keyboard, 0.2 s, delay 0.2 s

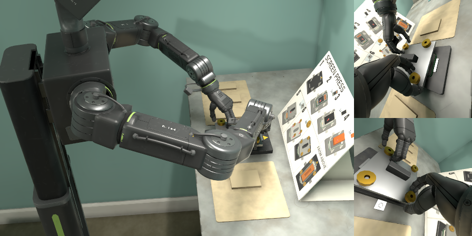R 196 936 1144, 1 100 0, 24 0 97, 41, tips 12 12 104, 20 66 105, 5 67 105, -9 35 53, -18 33 47. L 90 937 1250, -2 100 2, -79 -3 61, 43, tips 13 -13 104, 19 -71 104, 5 -66 104, -8 -34 52, -18 -34 48. Base. Camera 992, -4 59 81, 100 7 0

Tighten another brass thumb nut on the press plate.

R> x1 little 0 0 1 L> w1 q1 x2 index 1 1 0 middle 1 -1 1 ring 0 0 1 little 1 1 1
